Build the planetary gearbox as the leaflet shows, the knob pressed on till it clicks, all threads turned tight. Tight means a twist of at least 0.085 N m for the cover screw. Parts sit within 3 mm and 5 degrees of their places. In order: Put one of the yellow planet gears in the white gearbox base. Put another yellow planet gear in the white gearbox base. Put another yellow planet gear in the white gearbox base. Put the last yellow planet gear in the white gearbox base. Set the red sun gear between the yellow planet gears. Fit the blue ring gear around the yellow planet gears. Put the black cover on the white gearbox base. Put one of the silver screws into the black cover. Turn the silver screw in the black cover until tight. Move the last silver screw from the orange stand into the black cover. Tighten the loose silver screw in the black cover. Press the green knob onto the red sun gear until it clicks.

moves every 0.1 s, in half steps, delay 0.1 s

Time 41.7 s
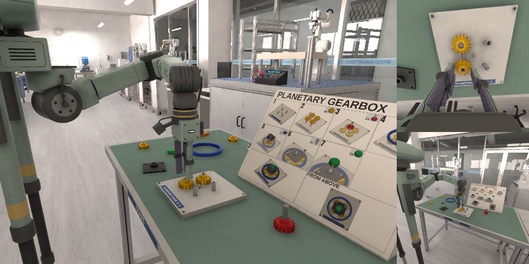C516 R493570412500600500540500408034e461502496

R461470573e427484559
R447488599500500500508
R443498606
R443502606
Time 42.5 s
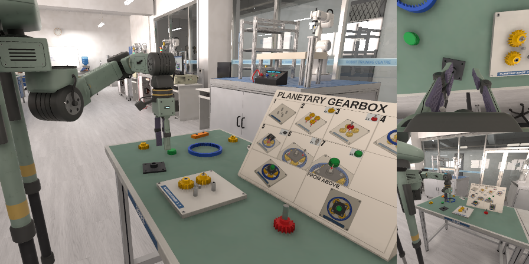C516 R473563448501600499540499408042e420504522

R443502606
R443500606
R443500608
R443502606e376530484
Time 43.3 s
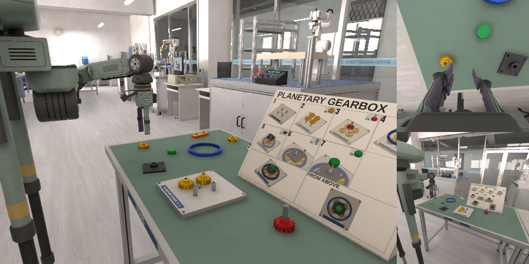C516 R449564493500600499540499408042e364516521

R485540529
R496530509
R500514502
R500504500
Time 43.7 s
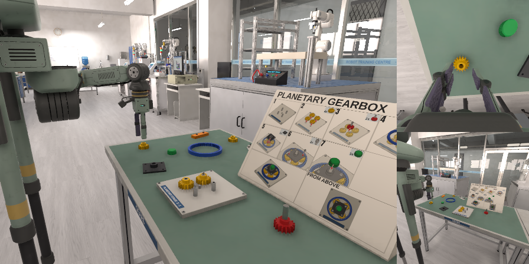C516 R445571501500600499540499408042e357521519

hold
hold
R502516502
R501532506
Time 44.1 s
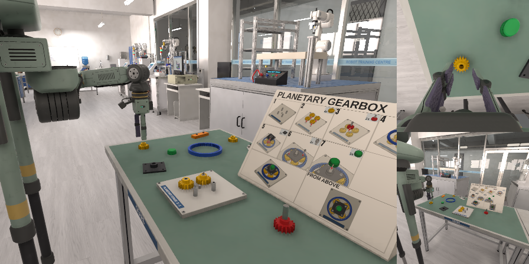C516 R445572501500600500540500408042e357522519

R501536504
R502530502
R500516500
R500506500
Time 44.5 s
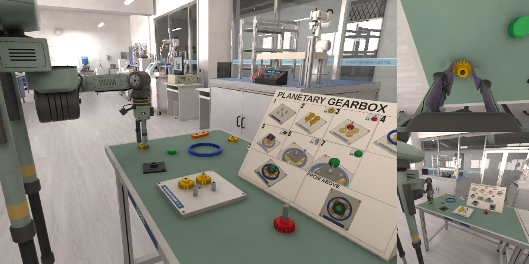C516 R445579502500600500540500408042e357525519

hold
R500500500500500500470
hold
hold
hold
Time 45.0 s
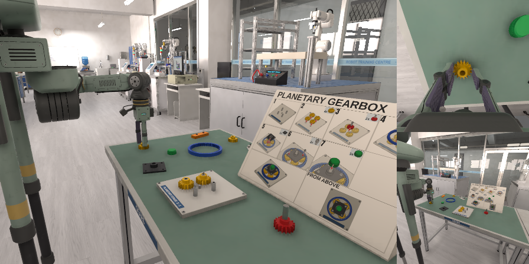C516 R445579502500600500540500408037e356525519

hold
hold
hold
hold
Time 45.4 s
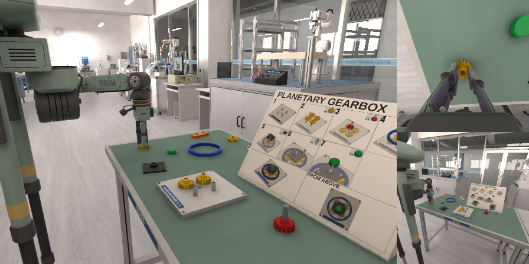C516 R445579502500600500540500408020e356525519

hold
hold
hold
hold
R500478500
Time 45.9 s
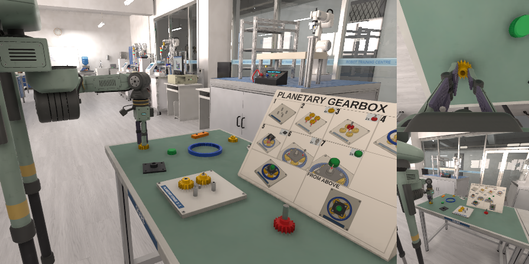C516 R445579502500600500540500408020e356525519

R500456500
R500438498
R504432493500498500500
R517434471
